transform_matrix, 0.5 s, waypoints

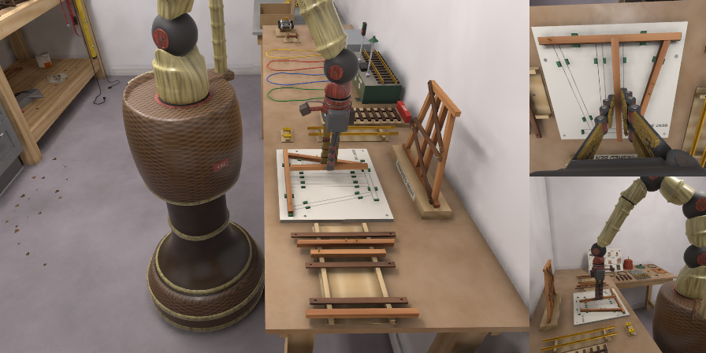R 499 171 66, 1 0 -100, -76 65 -1, 12. Camera 1008 -526 690, -58 52 -63, 67 74 -1
matrix: -0.649 -0.760 0.010 0.499 -0.761 0.649 -0.001 0.171 -0.006 -0.008 -1.000 0.066; gripper: 0.012

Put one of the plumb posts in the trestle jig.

matrix: -0.650 -0.760 0.005 0.495 -0.760 0.650 0.006 0.175 -0.008 0.001 -1.000 0.063; gripper: 0.000
